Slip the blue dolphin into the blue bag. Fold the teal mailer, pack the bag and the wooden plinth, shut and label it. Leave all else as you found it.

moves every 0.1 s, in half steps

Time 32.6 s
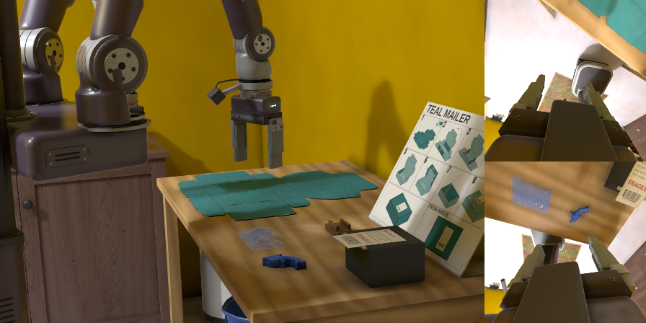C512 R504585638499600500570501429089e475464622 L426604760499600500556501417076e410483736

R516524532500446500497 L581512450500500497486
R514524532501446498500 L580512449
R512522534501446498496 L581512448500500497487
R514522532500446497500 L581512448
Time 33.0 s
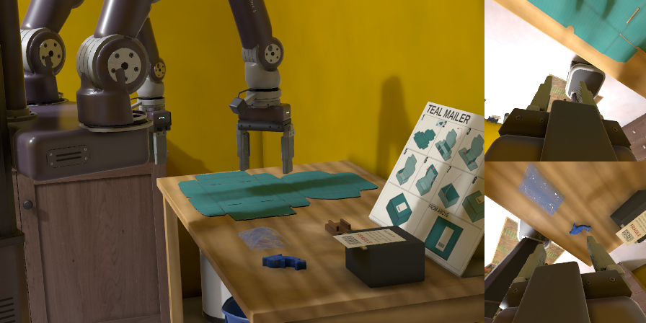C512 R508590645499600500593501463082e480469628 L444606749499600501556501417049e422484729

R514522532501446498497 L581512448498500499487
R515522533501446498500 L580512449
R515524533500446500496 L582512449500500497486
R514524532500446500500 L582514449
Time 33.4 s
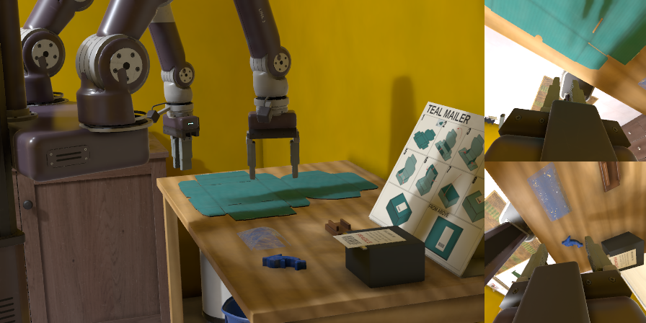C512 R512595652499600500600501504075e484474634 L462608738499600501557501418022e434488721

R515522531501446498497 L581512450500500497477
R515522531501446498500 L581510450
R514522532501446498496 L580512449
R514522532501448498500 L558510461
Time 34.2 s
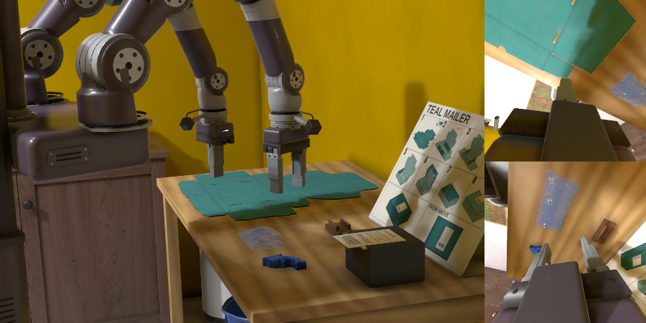C512 R520605665499600499565501576061e490486643 L481611726500600501556500417000e446494711

R515524531501446498494
R515524531501446498500
R516522532501448498500
R509516524501462498500
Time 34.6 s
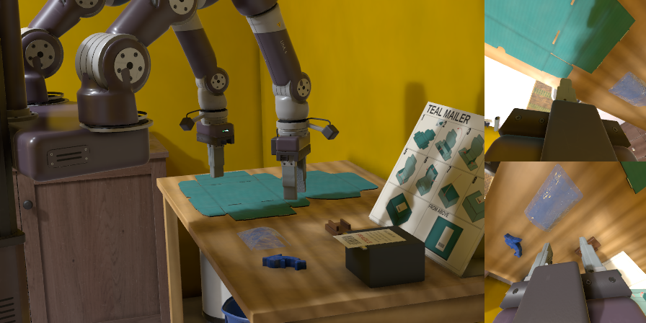C512 R524610672500600500531500595055e492493647 L481611726500600500556500417000e446494711

R502506511501482498500
hold
hold
hold
L497500500
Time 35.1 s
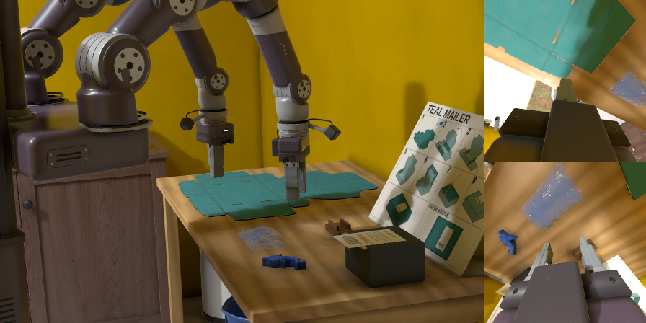C512 R524611673500600500527500596055e493494648 L481611726500600500556500417000e446494711

hold
R494500501 L494500501
hold
R494500501
hold
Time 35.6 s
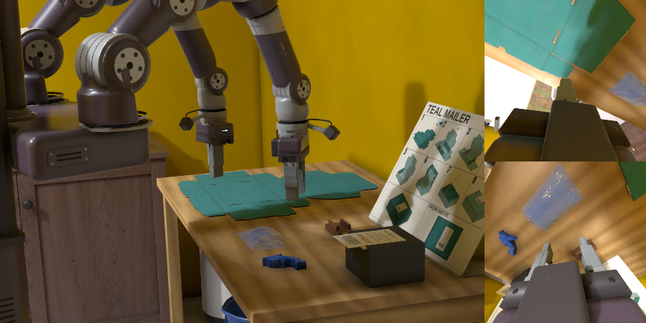C512 R524611673500600500527500596055e493494648 L481611726500600500556500417000e446494711

hold
B500500499
B498500490
B495499474
B493498457
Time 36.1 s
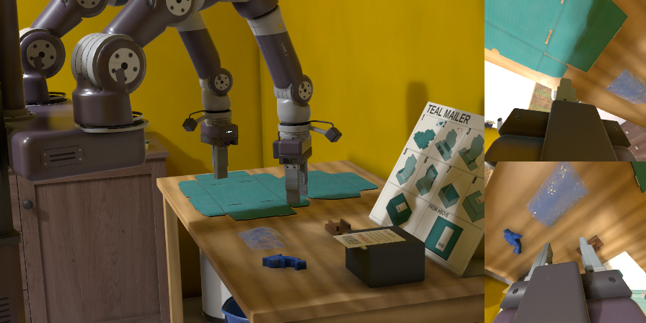C512 R525611666500600500532500595055e492494644 L485611721500600500551500414000e448494709

R495498497500500500500 B491498445
B489498437
B488498432
B488498434
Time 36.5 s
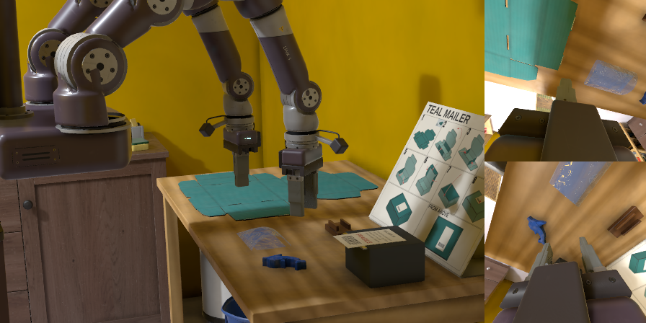C512 R526611640500600499550501587055e489493623 L497612702500600499534499406000e457492695

B490498442
B492498455
B496498471
B499499487
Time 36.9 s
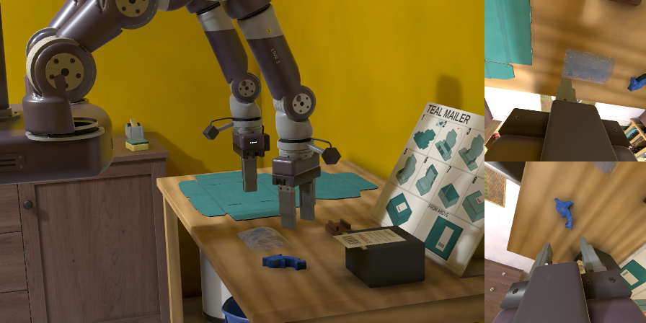C512 R522611621500600500560500580055e484492608 L501611686500600500523500403000e462492684

hold
hold
hold
hold
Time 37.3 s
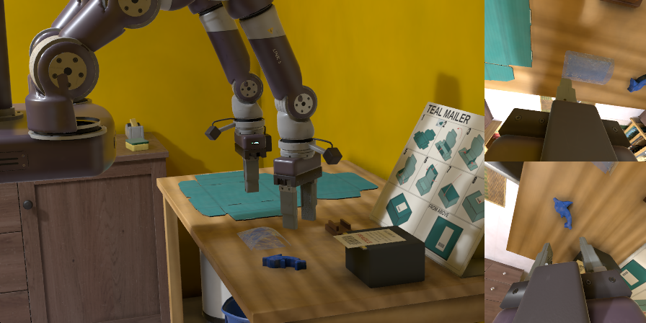C512 R522611621500600500560500580055e483492608 L501611686500600500523500403000e462492683

hold
hold
R497532510 L495534505500498500500
R497564518500498500493 L492564506
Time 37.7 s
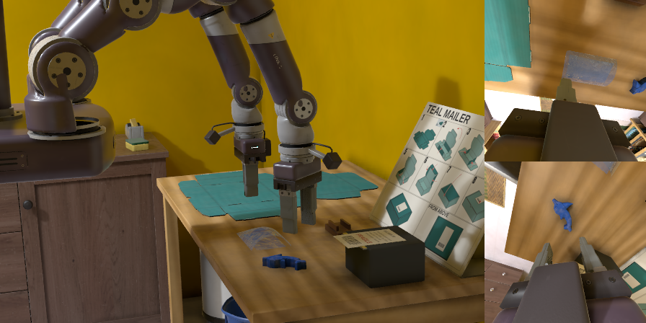C512 R522615622500600500559500580054e484494609 L501616687500600500524500403000e463494684

R499576518 L494576507500498500500
R500570516 L494572507498496499500
R495560509 L493562504
R495550503 L493548502
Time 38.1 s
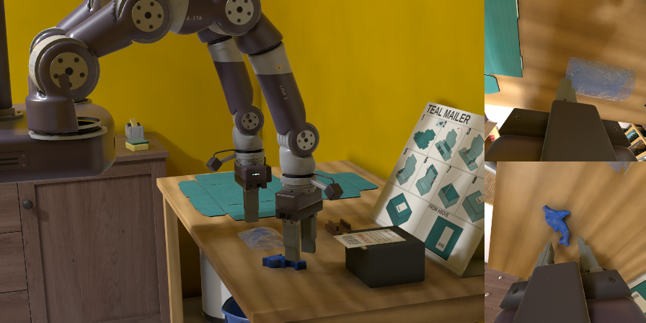C512 R523629625499600500559500581048e489507612 L501630688499600499526500403000e468506685

R496534501 L496532501
R496520501501500498497 L496520501
R496514501 L496514501501500498500
R496512501 L498512501
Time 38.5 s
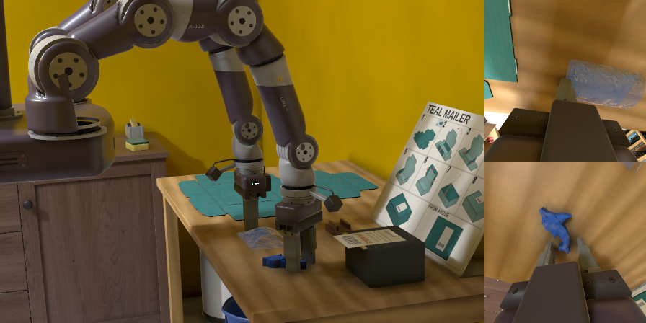C512 R523634625500600500559500581045e490512613 L500634688500600500525500403000e469511685

R496508499 L498508501
L496506501
hold
hold
R498502501500500500494
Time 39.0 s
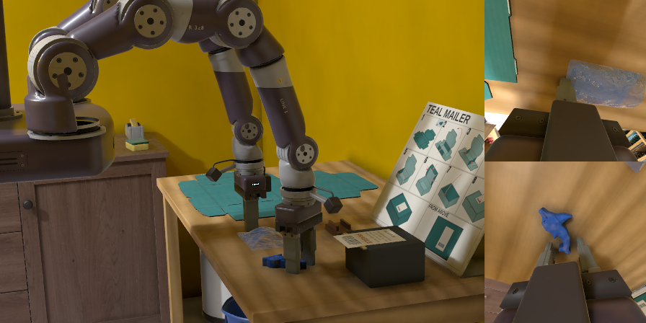C512 R523635625500600500559500581045e490513612 L501634688500600500525500403000e469512685

R498500501500500500460
R498498501499500498461
hold
hold
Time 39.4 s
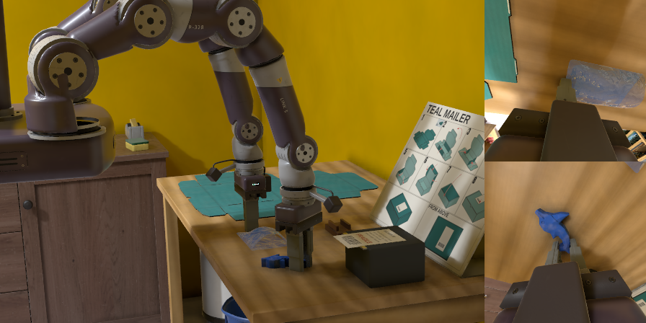C512 R523634625500600500559500581021e490513613 L501634688500600500525500403000e469512685

R496500501500500500500
hold
hold
R494494507500510500500
R489490511500524500500
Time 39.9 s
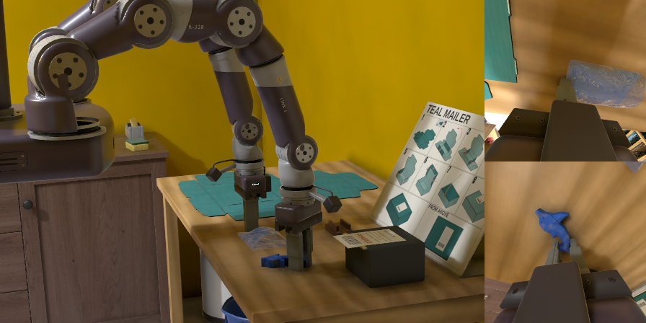C512 R523634625500600500561500579021e490512613 L501634688500600500525500403000e469512685

R484492518500538500500
R481498522500546500500
R479502523500550500500
R480502526500552500500
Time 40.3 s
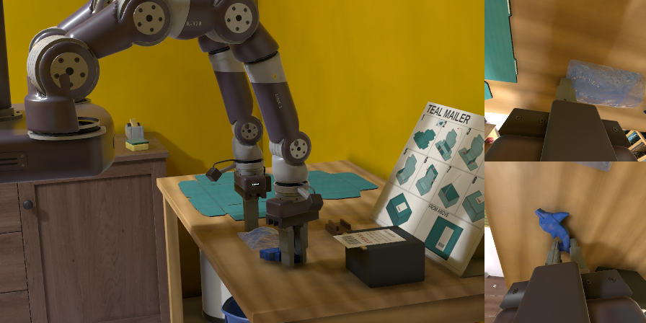C512 R519633630500600500583500555021e488511616 L501634688500600500525500403000e469512685

R480500526500552500500
R481500522500548500500
R488502513500530500500
hold
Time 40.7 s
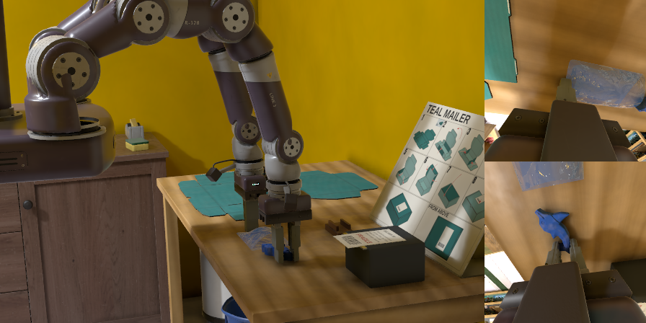C512 R516633634500600500597500526021e486511619 L501634688500600500525500403000e469512685

hold
R496500501
R496500501500502500500
R493500504500514500500
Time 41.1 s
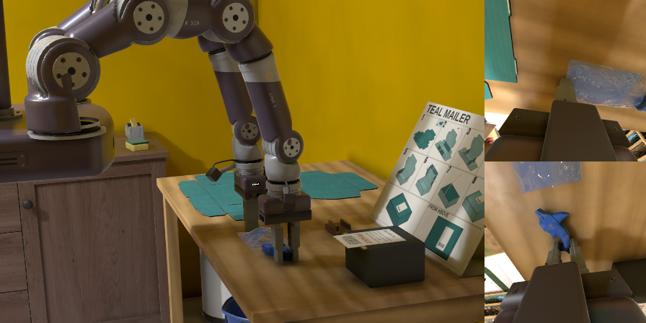C512 R516633634500600500597500524021e486511619 L501634688500600500525500403000e469512685

R487502509500524500500
R483502524500520500500
R483502539
R485500548500502500500
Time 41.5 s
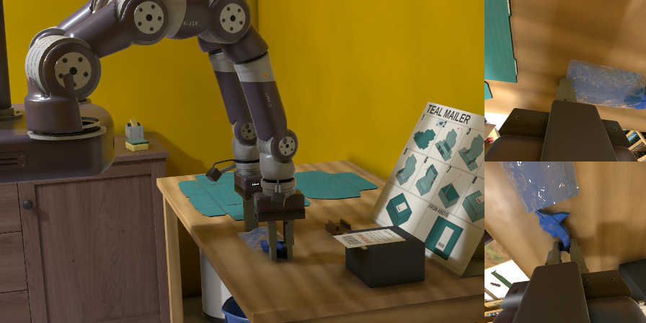C512 R513633640500600500599500512021e484512623 L501634688500600500525500403000e469512685

R484500550
R485500548
R488500544
R487500538
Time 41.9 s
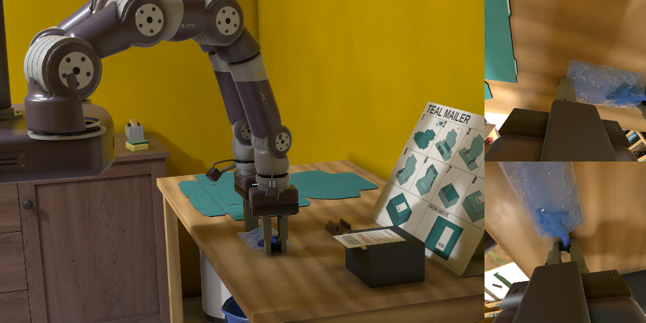C512 R511633650500600500599500512021e481513629 L501634688500600500525500403000e469512685

R487502532
R492502521
hold
hold
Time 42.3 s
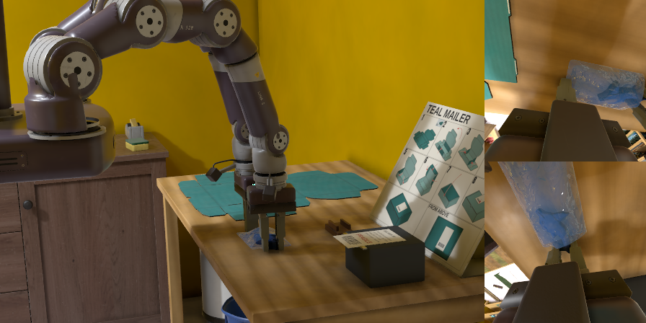C512 R510634653499600500599501512021e480514632 L501634688500600500525500403000e469512685

R496500499
R496500499499500498513
hold
R496500501500502500500
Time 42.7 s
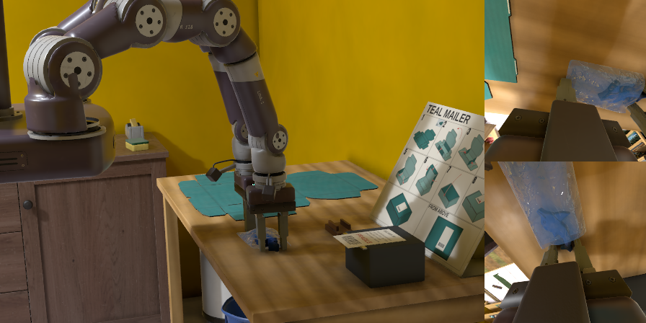C512 R510633653500600500599500512034e480514632 L501634688500600500525500403000e469512685

hold
R499500498
R502494480
R506488462502498501500
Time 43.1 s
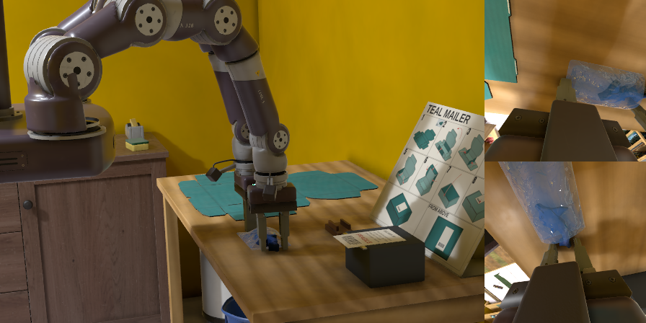C512 R511632650500600501599500512034e480513631 L501634688500600499525500403000e469511685

R507490469512494503500
R504494485521492506491
R502496494528488506500
R500498500531486507493
